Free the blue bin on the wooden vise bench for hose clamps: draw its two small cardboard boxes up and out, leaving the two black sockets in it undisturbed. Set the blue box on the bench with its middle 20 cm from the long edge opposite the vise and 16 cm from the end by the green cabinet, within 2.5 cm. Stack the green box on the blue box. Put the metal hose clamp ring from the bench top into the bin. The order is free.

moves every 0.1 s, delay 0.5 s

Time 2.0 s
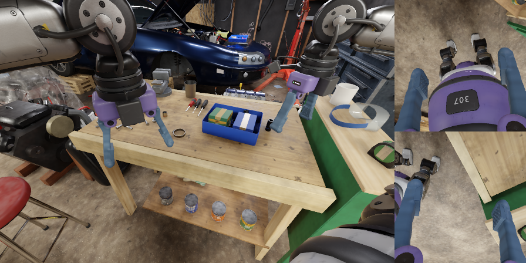C538 R560559334500600500588500547100e627516292 L471558306500600500588500547100e402513266

hold
R499503506501502500500
R498508515502506500500
R497515525504510500500
R496520534506514500500
R495523540507516500500
R495524543507517501500
R495524544508517501500
R495524544508517500500
R494524544508517501500
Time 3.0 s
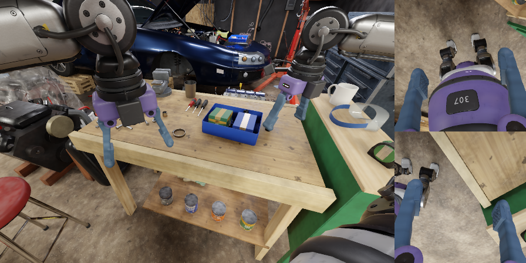C538 R559564342500600504593498537100e626515295 L471558306500600500588500547100e402513266

R494525544508518501500
R495525544508518501500
R495524545509517501500
R495523542508516500500
R495521539507516500500
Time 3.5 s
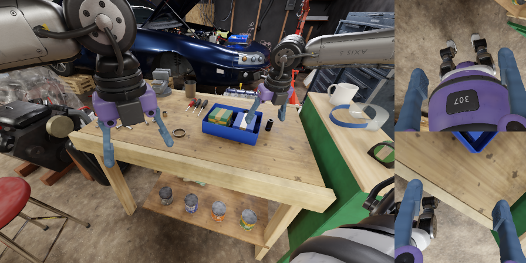C538 R556577366504599516600495505100e616508305 L471558306500600500588500547100e402513266

R496517533507513501500
R497512524505509501500
R498507513503505501500
R499502505502502500500
R500500501
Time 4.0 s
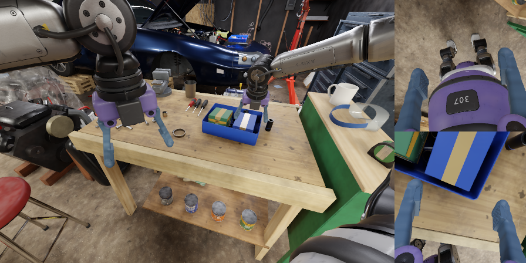C538 R553591389511596527596497472100e599504320 L471558306500600500588500547100e402513266

hold
hold
R503502505
R507507513
R509511519
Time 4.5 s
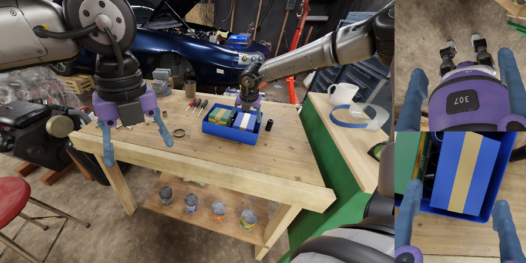C538 R552595398514594531592500460100e590506326 L471558306500600500588500547100e402513266

R510514521
R508515518501500500500
R506516512
R503515507
R501513503
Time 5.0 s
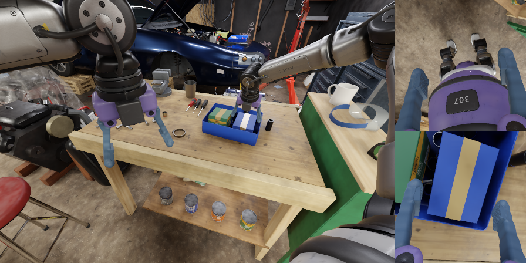C538 R554598402514594531592500460100e589507327 L471558306500600500588500547100e402513266

R500508501
R500503500
hold
hold
R500500500500500500490
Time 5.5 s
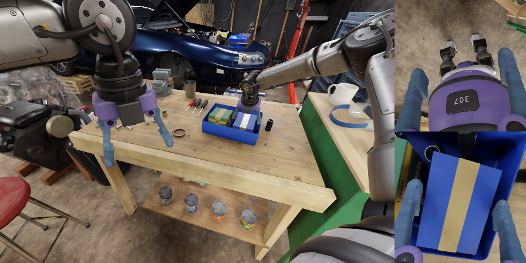C538 R557606409514594532592500460100e586514332 L471558306500600500588500547100e402513266

hold
hold
hold
hold
hold
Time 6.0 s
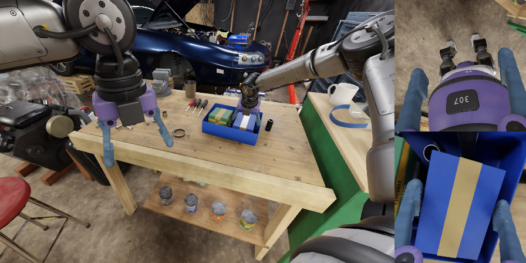C538 R557607409514594532592500460100e585515332 L471558306500600500588500547100e402513266

R500493500500500500496
R500485500
R500477500
R500471500
R499467500
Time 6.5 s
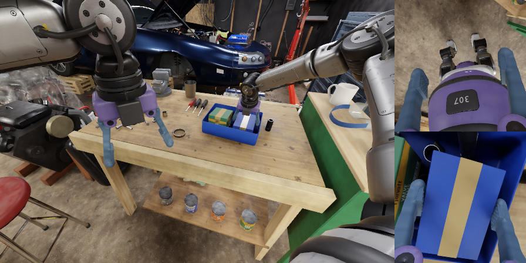C538 R557607409514594532592500460093e585515332 L471558306500600500588500547100e402513266

R499466500
R500471500
R500479499
R500489499
R500496500
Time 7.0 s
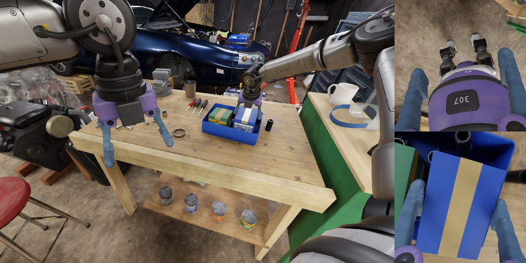C538 R557597409514594532592500460093e587511330 L471558306500600500588500547100e402513266

hold
hold
R507500493500498500500
R516502486500496500500
R526504478500495500500
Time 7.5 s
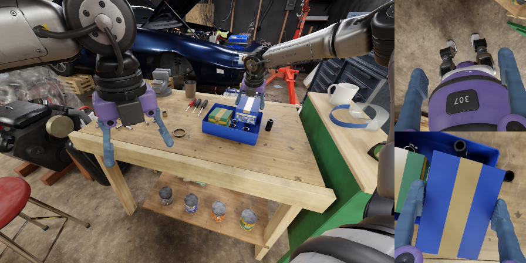C538 R557586409514594532592500460093e589506327 L471558306500600500588500547100e402513266

R532505472499493500500e544511475
R535505469499492500500
R536506469499492500500
R531507472499493500500
R525508477499493500500e530524473
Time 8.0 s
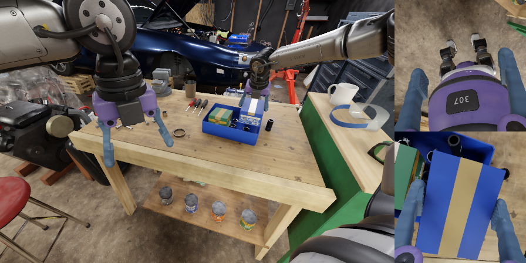C538 R562587405513594533593500464093e593506324 L471558306500600500588500547100e403513266

R522509480499493499500e518506477
R521517481499495499500e510493481
R520525482499497500500
R514531488
R507531495
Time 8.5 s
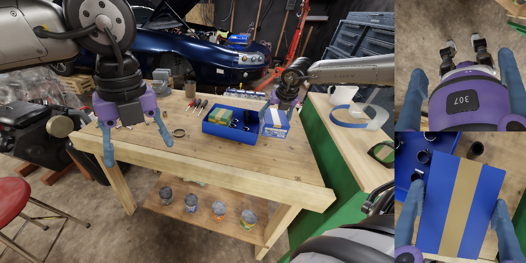C538 R580590389507594534598501478093e618518308 L471558306500600500588500547100e402513266

R502525498
R501515499
R500510499
R500508500
R500504500
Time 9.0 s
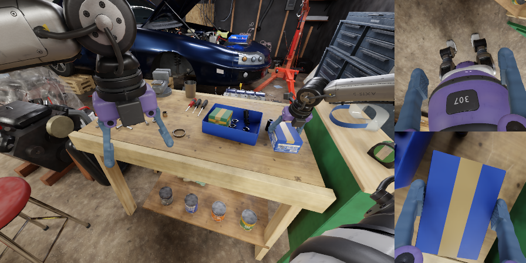C538 R589604381505594533599500485093e624519299 L471558306500600500588500547100e402513266

hold
hold
R500501500500500500510
hold
hold
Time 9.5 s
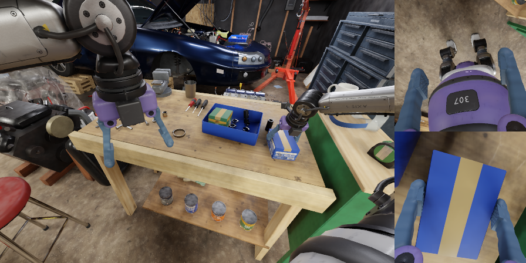C538 R590611381505594533599500485093e625524301 L471558306500600500588500547100e402513266

hold
hold
hold
Re501503499
Re504510497
Re506514495
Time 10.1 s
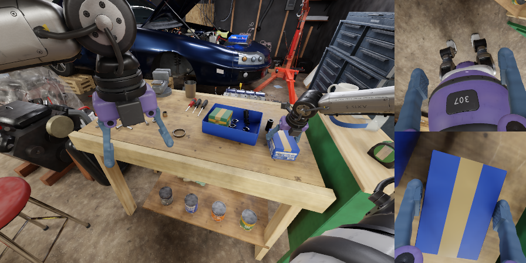C538 R590612381505594533599500485100e625524301 L471558306500600500588500547100e402513266

Re505514496
Re504512496
Re503510497
Re503510497
hold
Re503508497
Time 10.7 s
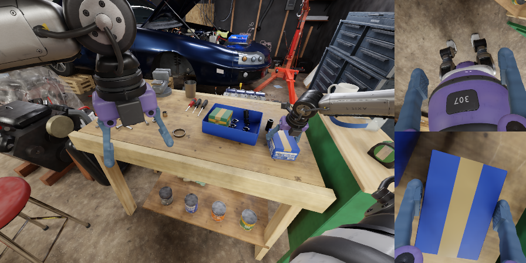C538 R590612381505594533599500485100e626528300 L471558306500600500588500547100e402513266

hold
Re502508499
hold
R499499500
Re502504499
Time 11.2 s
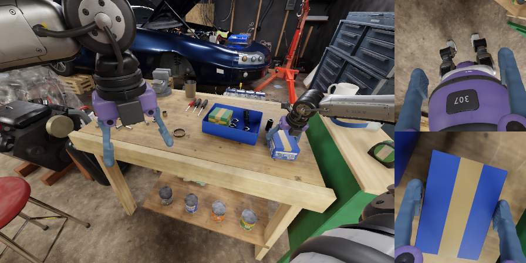C538 R590611381505594534599500485100e628533299 L471557306500600500588500547100e402513266

hold
R500492501
R500483500e503500496
R498472501e502499496
R497465502e502499497
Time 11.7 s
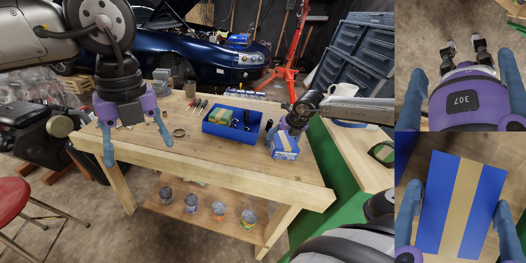C538 R590612381505594533599500485100e629536298 L471558306500600500588500547100e402513266

R486466508499501500500
R472471516499503500500
R461483522498506500500
R455495524497507501500
R453501525497506501500
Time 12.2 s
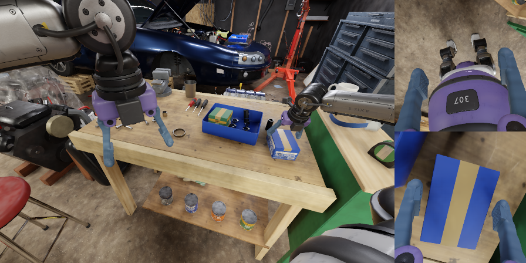C538 R589604381505594534599500485100e629537296 L471557306500600500588500547100e402513266

R454502525498506501500
R453502525498506501500e457514537
R454502525498506501500e455508534
R454502525498506501500
R454502525498506501500
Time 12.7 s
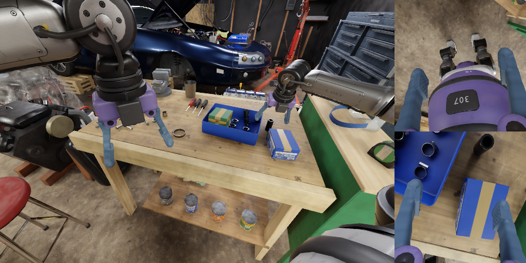C538 R574592390506595530597501478100e620546311 L471558306500600500588500547100e403513266

R455502524498506501500
R458501522498505501500
R467501518499504500500
R477501513499503500500
R487501508
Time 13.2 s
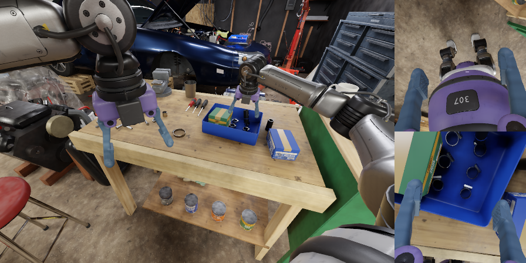C538 R548593404508597524594501466100e596553331 L471558306500600500588500547100e402513266

hold
hold
hold
hold
R504505506
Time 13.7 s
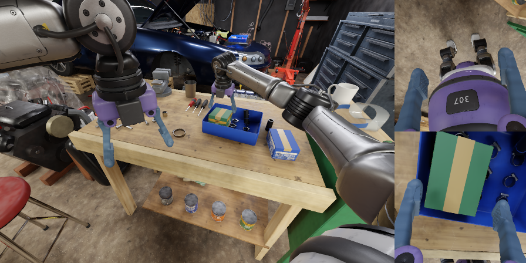C538 R528594414509598518591500458100e570552340 L471558306500600500588500547100e403513266

R508510513500499500500
R509514514499498500500
R508516513
R505517510500499500500
R502516506
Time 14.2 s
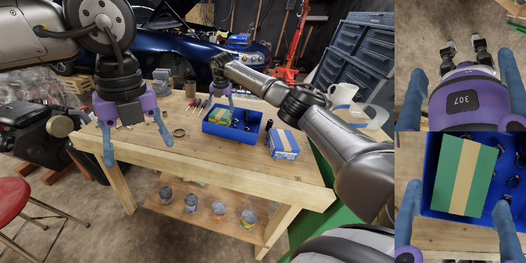C538 R526594415509598519591500458100e568552341 L471558306500600500588500547100e402513266

R501513502
R500510500
R500506499
hold
R500500500
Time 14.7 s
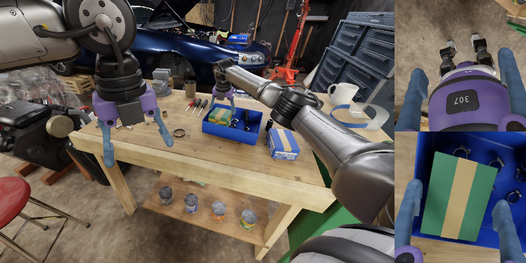C538 R530601422508598518592500460100e563553341 L471558306500600500588500547100e402513266

hold
R500500500500500500490
hold
R500500500
hold
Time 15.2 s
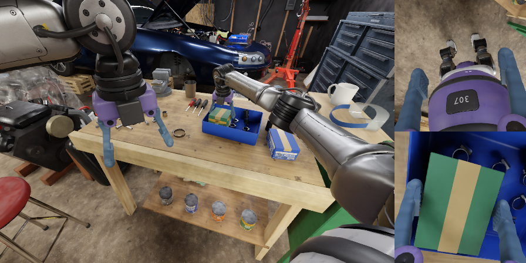C538 R531606422508598518592500460100e563555341 L471558306500600500588500547100e402513266

hold
hold
R500494500500500500496
R500486500
R500477500
R500471499
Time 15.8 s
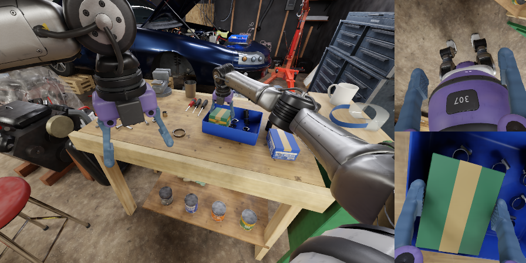C538 R531606422508598518592500460093e563555341 L471558306500600500588500547100e402513266

R500467500
R500466500
R499471500
R499479500
R500489500
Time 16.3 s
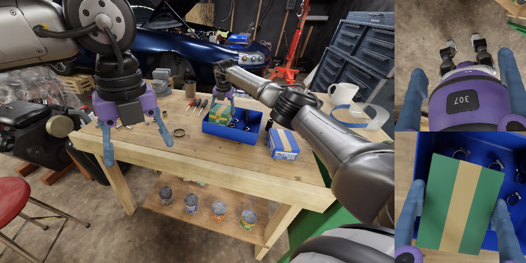C538 R531599422508598518592500460093e563552341 L471558306500600500588500547100e402513266

hold
R500499500
hold
R501498498
R508499494501499500500
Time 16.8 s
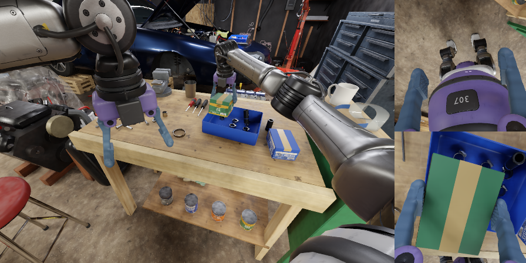C538 R530585422508598518592500460093e562545342 L471558306500600500588500547100e403513266

R517499488501498500500
R527499481501497500500
R533499476502496500500
R537500473502495499500
R539499472501495499500
R540499472501495500500
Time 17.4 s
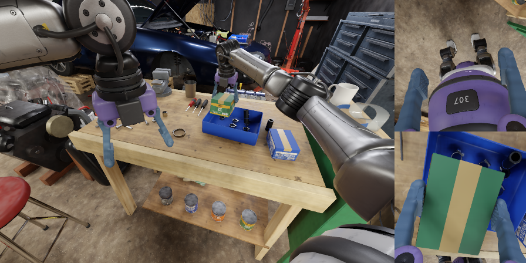C538 R533585420508598519592500461093e566545341 L471558306500600500588500547100e403513266

R540499472502495500500
R540499471502495499500
R540499471502495499500
R540499472502495499500
R540499472502495499500
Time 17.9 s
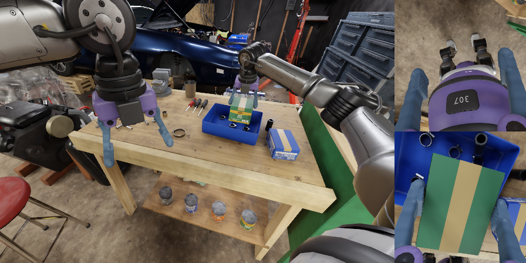C538 R552585407508597524595500469093e593549333 L471558306500600500588500547100e402513266

R539499472502494499500
R537501474502494499500
R529508479502496500500
R519516486
R509516494
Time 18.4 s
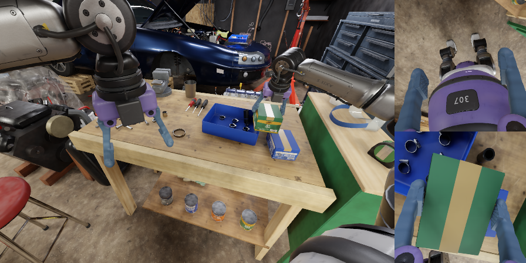C538 R574585391506595530598500478093e617545314 L471558306500600500588500547100e402513266

R503513498
R500510499
R500507500
R500503500
hold
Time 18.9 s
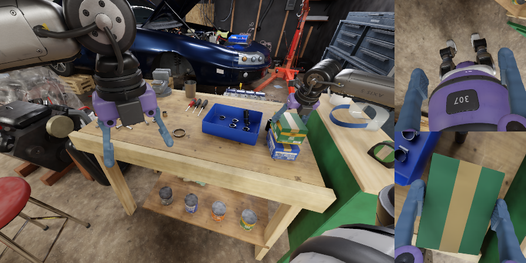C538 R590590380505594534599500485093e630537295 L471558306500600500588500547100e402513266

hold
R500502500500500500510
hold
hold
hold
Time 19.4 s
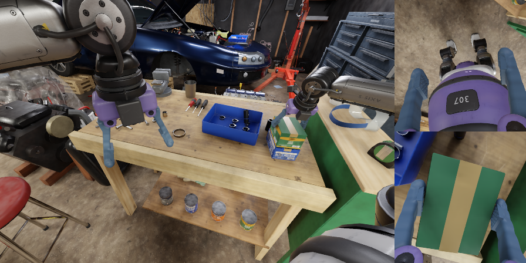C538 R590594380505594534599500485093e630536294 L471558306500600500588500547100e403513266

hold
hold
R500490500
R499479500
R495472501
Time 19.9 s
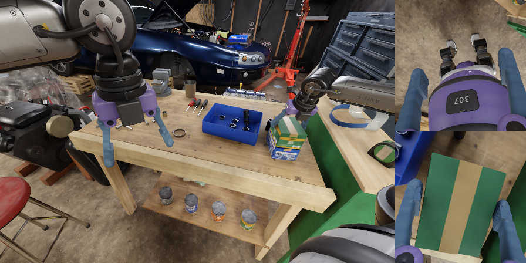C538 R590594380505594534599500485100e630536294 L471558306500600500588500547100e402513266

R488471502
R472481504
R458494505499500500500
R451501506
R449504506499500500500
R449505506
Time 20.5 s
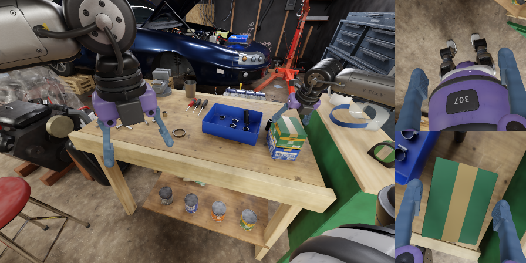C538 R589586380505594534599500485100e630536295 L471558306500600500588500547100e402513266

R450505506499500500500
R450505506
R450505506499500501500e467510528
R450505506
R450505506
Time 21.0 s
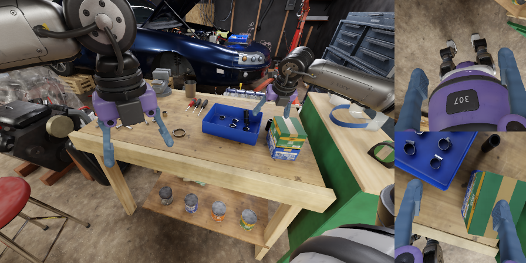C538 R567582383505594533599500485100e621544310 L471558306500600500588500547100e403513266

R451505506499500500500
R451505506
R450506505
R450506506500499500482
R450508506499499500500
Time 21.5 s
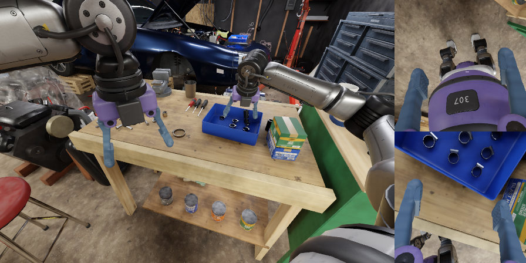C538 R539585386504595531599500485100e602552327 L471558306500600500588500547100e402513266

R451511506
R452513506500500501500
R453516505500500501500
R455519506
R459522508500500501500
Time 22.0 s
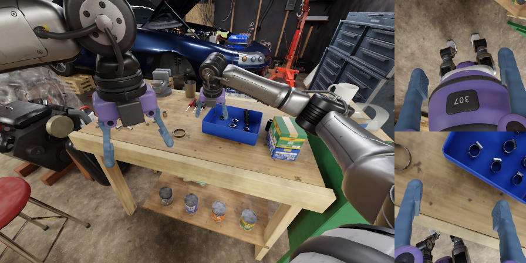C538 R511588389505596529599500485100e578555338 L471558306500600500588500547100e402513266

R472527510
R485532511
R495528511
R500521508
R502511504
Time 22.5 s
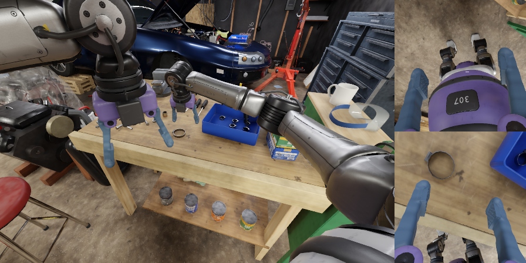C538 R485596393505596527599499485082e552556341 L471558306500600500588500547100e402513266

hold
R501500501
hold
R500500501500499500500
R500501502500496500500
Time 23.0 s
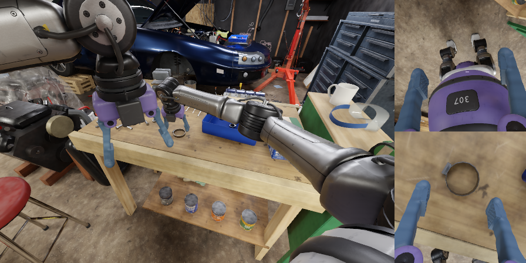C538 R476610398504596527599500485082e541560339 L471558306500600500588500547100e402513266

R500501503500493500500
R501503505500489500500
R501503507500486500500
R501504508500484500500
R500503508500483500500
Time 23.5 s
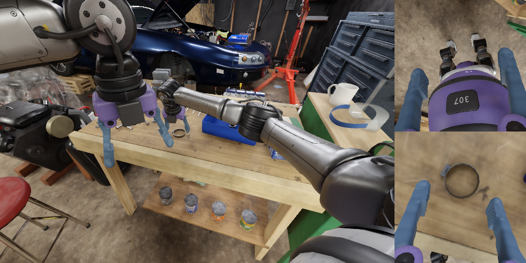C538 R477611398504596527599500486082e541561339 L471558306500600500588500547100e402513266

R500504506500484500500
R501504505500487500500
R501509504500492500500
R501514503500496500500
R500515502
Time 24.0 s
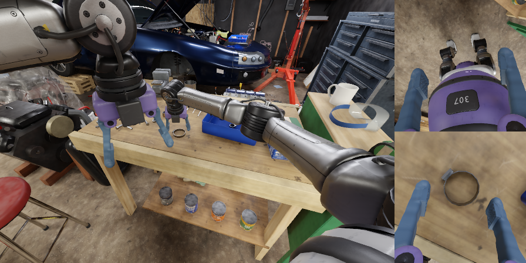C538 R477613401498596528600500508082e543561339 L471558306500600500588500547100e402513266

R500511501
R500506500
hold
hold
hold
